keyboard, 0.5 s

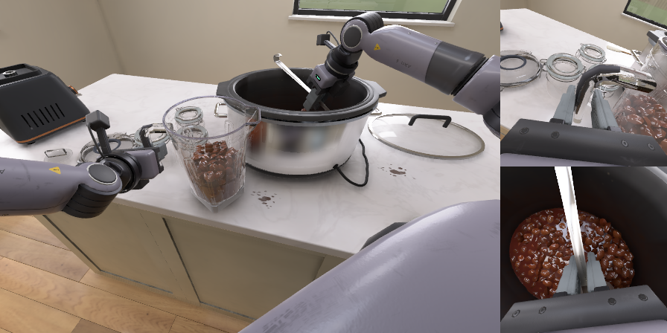R 172 284 577, -22 91 36, 86 1 51, 16. L -218 310 403, 2 38 92, 100 -8 1, 29. Camera 440, 0 67 75, 100 0 0

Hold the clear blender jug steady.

R> a2 f1 w3 x16 L> x29
